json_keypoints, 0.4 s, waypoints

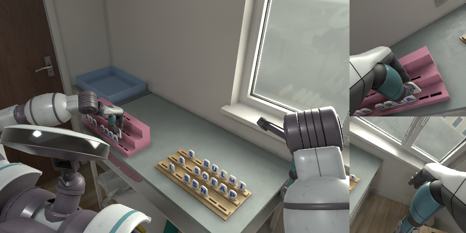R 379 -579 1248, 1 0 -100, 87 -50 1, 119, tips 21 -14 152, 30 130 154, 6 130 155. L 712 242 957, 9 -2 -100, -98 16 -10, 0, tips 21 -47 153, 26 -67 156, 9 -56 78. Camera -183 -473 1738, 77 34 -53, 41 -91 1
{"right": {"points": [378.0, -579.3, 1367.7, 318.7, -544.7, 1247.1, 439.3, -613.9, 1248.2], "thumb": [21.4, -13.6, 151.9], "index": [29.9, 129.6, 153.6], "middle": [5.8, 130.3, 154.5]}, "left": {"points": [700.9, 244.3, 1076.4, 702.3, 243.6, 956.0, 722.0, 240.4, 957.9], "thumb": [21.4, -47.5, 152.8], "index": [25.8, -67.3, 155.6], "middle": [8.6, -55.6, 78.3]}}

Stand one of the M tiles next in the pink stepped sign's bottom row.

{"right": {"points": [378.2, -579.3, 1367.5, 318.9, -544.8, 1247.0, 439.4, -614.0, 1248.0], "thumb": [21.2, -13.5, 151.9], "index": [30.0, 129.5, 153.6], "middle": [5.7, 130.2, 154.5]}, "left": {"points": [698.7, 239.6, 1046.2, 702.4, 241.1, 925.9, 722.5, 238.8, 928.2], "thumb": [24.8, -63.8, 146.8], "index": [28.0, -48.7, 148.5], "middle": [8.9, -55.1, 78.5]}}
